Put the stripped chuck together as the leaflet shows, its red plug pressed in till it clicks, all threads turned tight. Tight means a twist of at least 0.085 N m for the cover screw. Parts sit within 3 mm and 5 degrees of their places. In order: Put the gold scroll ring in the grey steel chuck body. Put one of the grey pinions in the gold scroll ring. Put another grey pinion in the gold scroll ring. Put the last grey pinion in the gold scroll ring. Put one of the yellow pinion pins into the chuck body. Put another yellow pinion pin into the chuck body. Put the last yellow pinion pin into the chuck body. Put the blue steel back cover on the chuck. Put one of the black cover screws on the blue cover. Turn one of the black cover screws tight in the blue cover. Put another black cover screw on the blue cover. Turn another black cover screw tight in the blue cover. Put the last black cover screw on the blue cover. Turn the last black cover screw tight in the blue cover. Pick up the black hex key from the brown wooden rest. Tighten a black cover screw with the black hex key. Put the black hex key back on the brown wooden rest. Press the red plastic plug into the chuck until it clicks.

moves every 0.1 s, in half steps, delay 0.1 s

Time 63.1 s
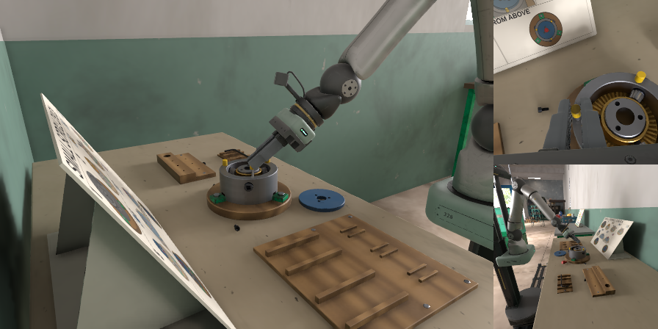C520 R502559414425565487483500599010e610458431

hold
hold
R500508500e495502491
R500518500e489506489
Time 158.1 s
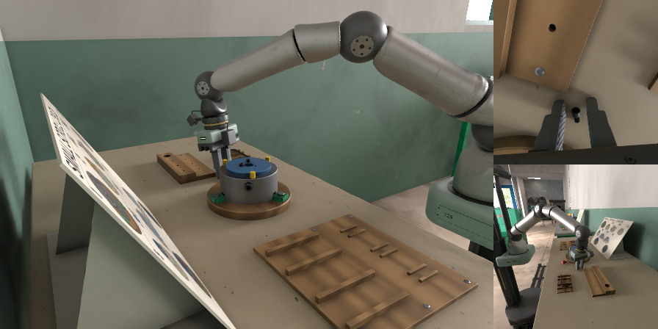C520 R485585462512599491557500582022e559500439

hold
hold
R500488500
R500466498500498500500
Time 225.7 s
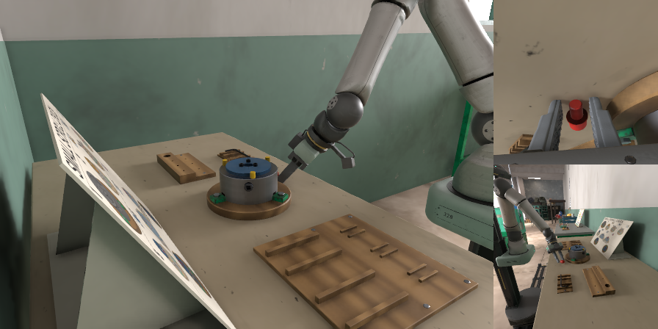C520 R521584454445579527456500410028e601467470

hold
R500500500500500500472
hold
hold
hold
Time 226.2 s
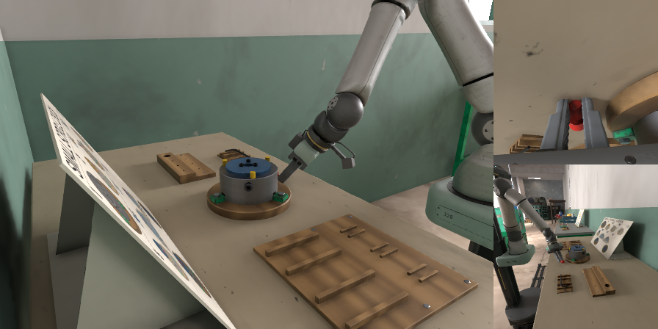C520 R521584454445579527456500410013e601468470

R500496500
R498476500502496500500
R496454498508490499500
R495438493521472496500
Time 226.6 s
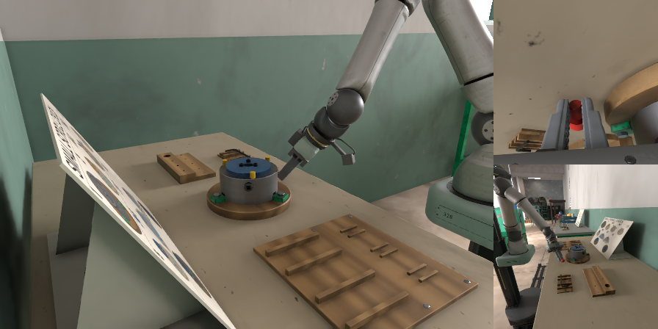C520 R521580454444579527458501409012e603466469

R489432487537450494500
R484432482549434491500e547472455
R480436480557426490500
R478440478563424490500
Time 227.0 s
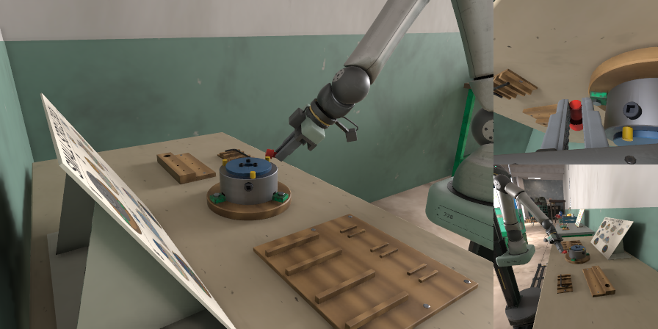C520 R518566451438574526498532405012e614459458

R477442471569424491500
R475448471571428491500
R473452469573430492500
R473460467575432492500
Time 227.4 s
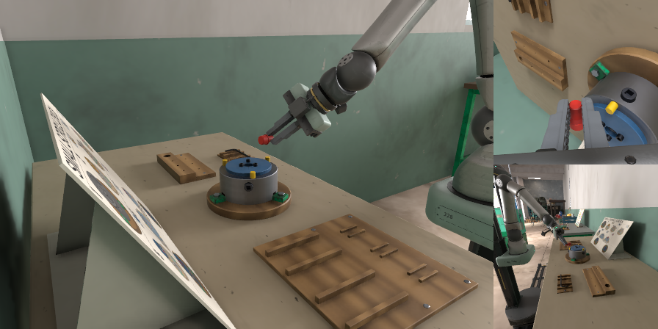C520 R513554445428565524546571447012e620456449

R473468467577436492500
R473476467579438492500e485504505
R473482467581440494500e479506510
R475490469585442495500e471508509
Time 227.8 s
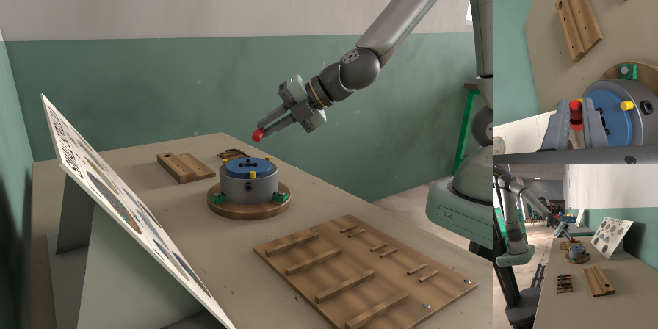C520 R508547438420556523559580512012e620456448

R477498469587446495500
R479506474587450495500
R482510478587452495500
R486516482577460496500
